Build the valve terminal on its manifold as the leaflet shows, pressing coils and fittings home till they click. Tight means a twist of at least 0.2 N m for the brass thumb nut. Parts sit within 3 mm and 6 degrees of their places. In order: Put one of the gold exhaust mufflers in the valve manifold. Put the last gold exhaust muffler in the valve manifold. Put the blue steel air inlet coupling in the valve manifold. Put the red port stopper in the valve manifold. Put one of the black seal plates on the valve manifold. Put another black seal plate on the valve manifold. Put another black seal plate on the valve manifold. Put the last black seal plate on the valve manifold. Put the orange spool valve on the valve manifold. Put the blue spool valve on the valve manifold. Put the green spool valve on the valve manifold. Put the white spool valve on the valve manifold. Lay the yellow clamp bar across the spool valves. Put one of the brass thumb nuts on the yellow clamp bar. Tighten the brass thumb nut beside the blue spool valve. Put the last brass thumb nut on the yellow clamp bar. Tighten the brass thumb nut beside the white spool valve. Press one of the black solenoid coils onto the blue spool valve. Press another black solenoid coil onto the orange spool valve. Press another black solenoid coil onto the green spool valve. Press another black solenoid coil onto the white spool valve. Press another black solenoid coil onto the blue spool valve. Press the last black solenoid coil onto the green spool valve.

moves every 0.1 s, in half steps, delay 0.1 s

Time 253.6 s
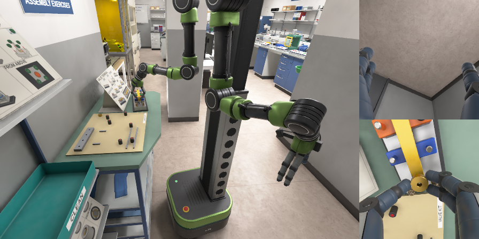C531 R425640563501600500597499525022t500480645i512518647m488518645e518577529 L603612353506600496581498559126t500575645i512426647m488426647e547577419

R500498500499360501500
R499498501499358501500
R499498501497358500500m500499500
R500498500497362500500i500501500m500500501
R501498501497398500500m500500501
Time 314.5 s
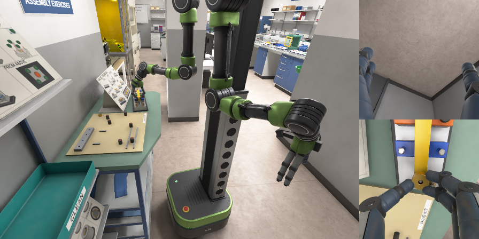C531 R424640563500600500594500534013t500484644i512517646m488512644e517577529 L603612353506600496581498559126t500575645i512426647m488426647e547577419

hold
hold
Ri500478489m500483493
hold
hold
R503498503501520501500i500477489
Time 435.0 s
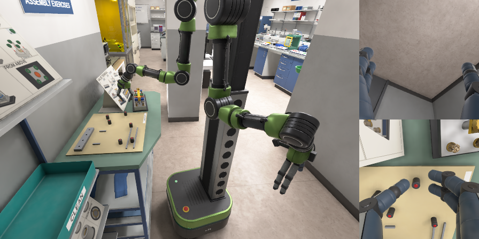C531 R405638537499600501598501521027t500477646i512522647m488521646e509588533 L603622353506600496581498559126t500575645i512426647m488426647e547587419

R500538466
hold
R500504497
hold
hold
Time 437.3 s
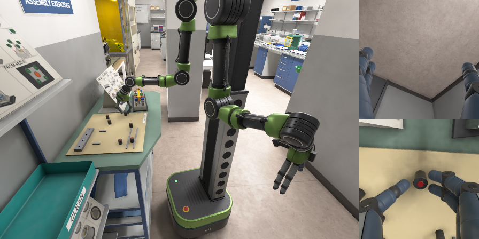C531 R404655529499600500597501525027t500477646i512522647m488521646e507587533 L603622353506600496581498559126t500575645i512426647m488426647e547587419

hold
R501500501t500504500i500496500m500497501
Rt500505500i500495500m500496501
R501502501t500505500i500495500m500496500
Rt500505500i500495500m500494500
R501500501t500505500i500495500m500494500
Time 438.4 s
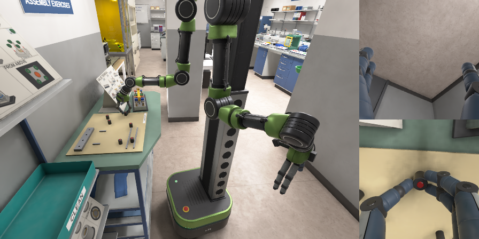C531 R404655529499600500597501525014t500484645i512516647m488515647e507587533 L603622353506600496581498559126t500575645i512426647m488426647e547587419

R501474501t500512495
R501460501
R501438501
R503416506t500511496i500490497
R507400524
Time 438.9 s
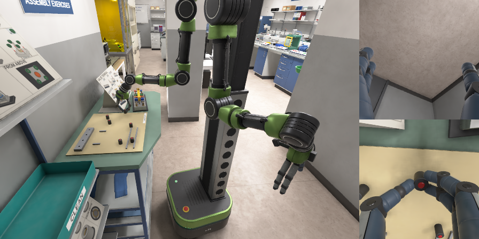C531 R405647529499600500597501525012t500486644i512515646m488514646e508587533 L603622353506600496581498559126t500575645i512426647m488426647e547587419

R514396551
R523412582
R528436608
R532460623
R534478630
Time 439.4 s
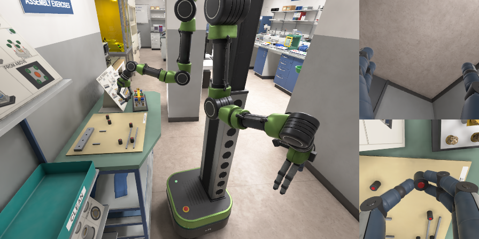C531 R408629543499600500597501525012t500486644i512515646m488514646e509588533 L603622353506600496581498559126t500575645i512426647m488426647e547587419

R535494632
R532504626
R527518606
R521526581
R514522548
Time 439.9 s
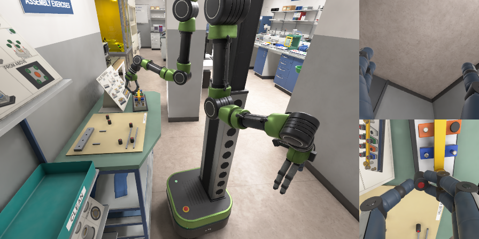C531 R414629568499600499597501525012t500486644i512515646m488514646e507587535 L603622353506600496581498559126t500575645i512426647m488426647e547587419

hold
hold
hold
hold
R501506499503500497500
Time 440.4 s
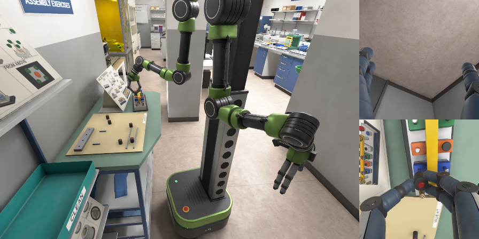C531 R416631572499600500597501525012t500486644i512515646m488514646e507587535 L603622353506600496581498559126t500575645i512426647m488426647e547587419

R499510499504500493500
R499512499
R500512500
R501512501
R501512501
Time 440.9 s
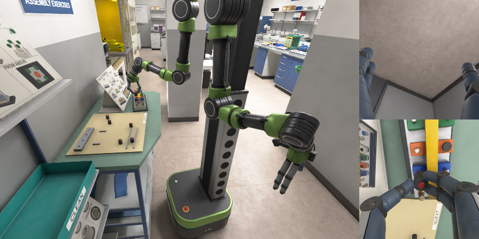C531 R416634572503600502597497525012t500486644i512515646m488514646e507587535 L603622353506600496581498559126t500575645i512426647m488426647e547587419

R501512501
R500512500
R500514500
R500516500
R503518500
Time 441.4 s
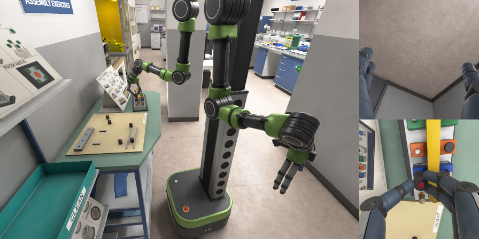C531 R415637572503600502597497525012t500486644i512515646m488514646e507587535 L603622353506600496581498559126t500575645i512426647m488426647e547587419

R503516500
R503512500
Rt500510496i500489495m500490496
R501502501
hold
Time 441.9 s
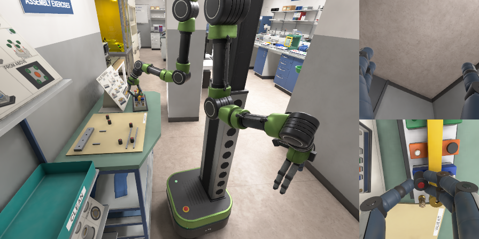C531 R415639572503600502597497525012t500485645i512514646m488514646e507587535 L603622353506600496581498559126t500575645i512426647m488426647e547587419

hold
R501500501t500514495i500488496m500488496
Rt500522490i500481492m500482492
R501502501t500526487i500478490m500479490
R501504501m500479490
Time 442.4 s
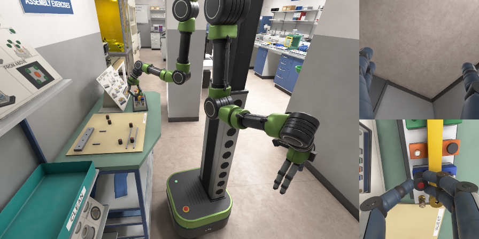C531 R415639572502600502597497525010t500486644i512514646m488513646e507587535 L603622353506600496581498559126t500575645i512426647m488426647e547587419

R501510501
R503514500
R503520500
R503524500
R503524500
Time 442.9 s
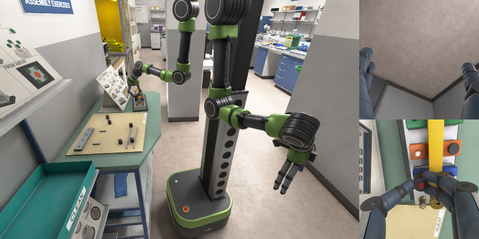C531 R415640572502600502597498525010t500486644i512514646m488513646e507587535 L603623353506600496581498559126t500575645i512426647m488426647e547587419

hold
R504512501t500526486i500479491
R504500501
R504494501
R503488500
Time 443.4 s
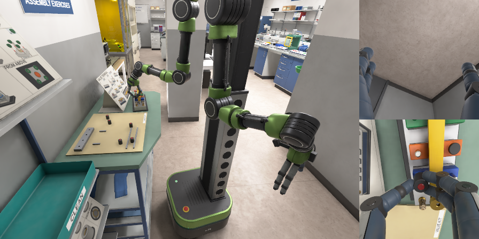C531 R415641572502600502597497525009t500486644i512513645m488513645e507588535 L603623353506600496581498559126t500575645i512426647m488426647e547587419

hold
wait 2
Rt500520490i500484493m500484493
Rt500507497i500494498m500494498
Rt500499500i500501500m500501500
Rt500498500i500502500m500502500
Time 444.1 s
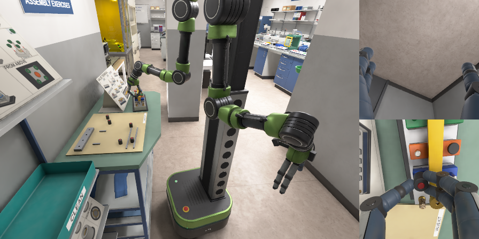C531 R415640572503600502597497525013t500484645i512515646m488514646e507587535 L603622353506600496581498559126t500575645i512426647m488426647e547587419

Rt500498500i500503500m500503500
R501496501
R501498501
Rt500500499
R501498501
R501486501
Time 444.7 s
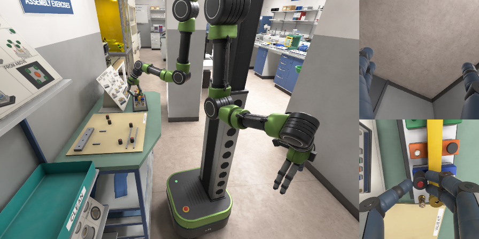C531 R415639572502600502597497525018t500482644i512518646m488517646e507587535 L603622353506600496581498559126t500575645i512426647m488426647e547587419

R500474497
R490458484500498500500
R476452465500496500500t500499501i500501500m500502500
R456458433499492501500t500498501
R438470407499488501500t500498501m500502500
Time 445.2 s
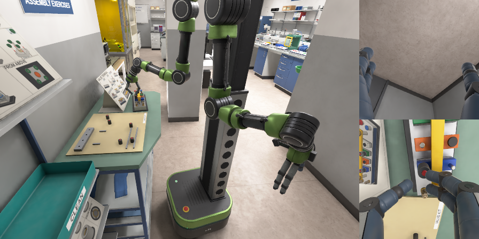C531 R412632567502600502596497527019t500481645i512518646m488518646e505587535 L603622353506600496581498559126t500575645i512426647m488426647e547587419

R427482390499486501500i500501500
R422492383499486501500m500501500
R421500381497486503500
R421504381497486503500
R421510381497486503500
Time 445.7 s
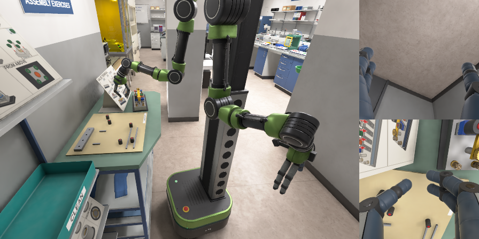C531 R396630543501600501593498536022t500480645i512519646m488519646e496586535 L603622353506600496581498559126t500575645i512426647m488426647e547587419

R422518383497486503500
R425530385497486503500
R428544391497486503500
R444560412497486503500
R460570438497488503500t500499500
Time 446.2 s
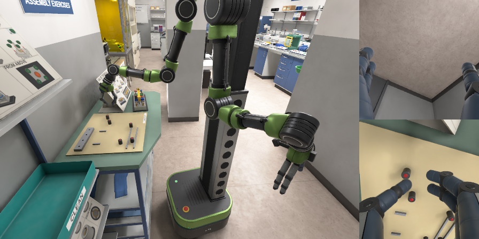C531 R380637519501600501589499546022t500480645i512519646m488519646e481583532 L603622353506600496581498559126t500575645i512426647m488426647e547587419

R480556466
hold
hold
hold
R501500501
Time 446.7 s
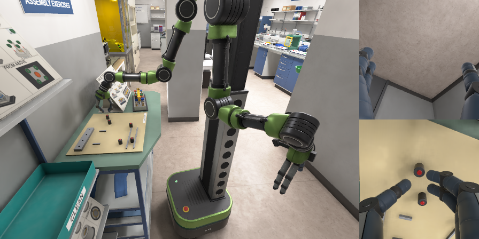C531 R377645515500600500587501549023t500479645i512519646m488519646e478582530 L603622353506600496581498559126t500575645i512426647m488426647e547587419

hold
R499510501t500498500i500502500m500502500
R499528501
R499540501i500502500
R500542503
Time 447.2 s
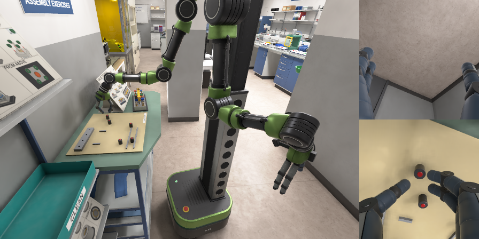C531 R376648515500600500587501549026t500478645i512521646m488521646e478581530 L603622353506600496581498559126t500575645i512426647m488426647e547587419

R500534503
R501526501
R501518501
R501512501
R501508501
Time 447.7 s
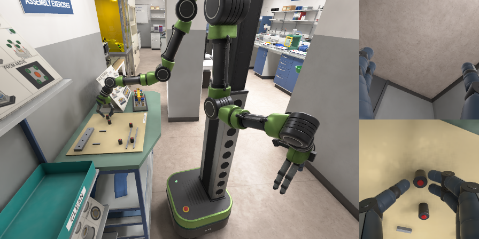C531 R376654515500600500587501549026t500477645i512521646m488521646e476581530 L603622353506600496581498559126t500575645i512426647m488426647e547587419

hold
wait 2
R501500501t500503500i500496500m500496500
R501502501t500504500i500495500
Rm500496500
Rt500504500i500495500m500495500
